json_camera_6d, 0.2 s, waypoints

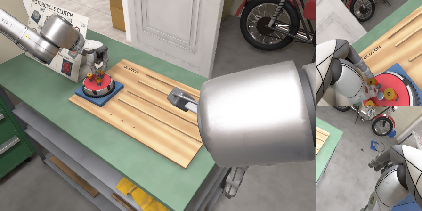R 151 94 404, 2 71 71, 76 -47 45, 104, tips 9 -10 133, 25 112 135, 7 113 135, -11 113 131. L -217 -133 935, 1 71 71, -60 57 -56, 5, tips 16 -34 134, 17 -64 136, 7 -47 79, -11 -44 70. Camera 659, -2 -71 -71
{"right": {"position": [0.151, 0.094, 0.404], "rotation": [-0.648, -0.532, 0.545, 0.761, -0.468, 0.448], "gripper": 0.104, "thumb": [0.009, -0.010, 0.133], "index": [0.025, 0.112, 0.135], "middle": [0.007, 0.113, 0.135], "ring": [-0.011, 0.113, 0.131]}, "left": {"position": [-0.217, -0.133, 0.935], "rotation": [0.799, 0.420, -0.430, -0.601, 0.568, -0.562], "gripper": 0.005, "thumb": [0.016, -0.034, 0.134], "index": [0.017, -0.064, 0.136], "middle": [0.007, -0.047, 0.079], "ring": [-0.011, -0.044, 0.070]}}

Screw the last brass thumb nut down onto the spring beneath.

{"right": {"position": [0.151, 0.094, 0.404], "rotation": [-0.648, -0.531, 0.546, 0.761, -0.469, 0.448], "gripper": 0.104, "thumb": [0.009, -0.010, 0.133], "index": [0.025, 0.112, 0.135], "middle": [0.007, 0.113, 0.135], "ring": [-0.011, 0.113, 0.131]}, "left": {"position": [-0.218, -0.134, 0.936], "rotation": [0.467, 0.621, -0.629, -0.884, 0.342, -0.320], "gripper": 0.000, "thumb": [0.018, -0.054, 0.128], "index": [0.020, -0.045, 0.128], "middle": [0.007, -0.047, 0.075], "ring": [-0.011, -0.044, 0.067]}}
